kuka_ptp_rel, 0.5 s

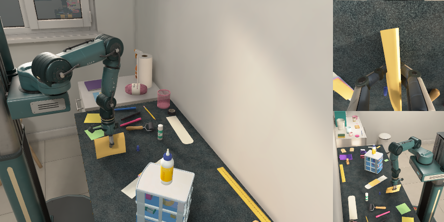R joints 66 -93 75 121 5 -16 -71, 300 -40 61, 0 -3 -100, -6 100 -3, 0, tips 0 -7 120, 10 7 122, -10 7 122. Torso joints 810. Camera 154 -1012 834, 34 78 -52, 93 -37 4

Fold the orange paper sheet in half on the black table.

PTP_REL {A1 -30.58, A2 13.05, A3 6.73, A4 2.24, A5 38.99, A6 -2.81, A7 -18.82}
GRIP(0.5)
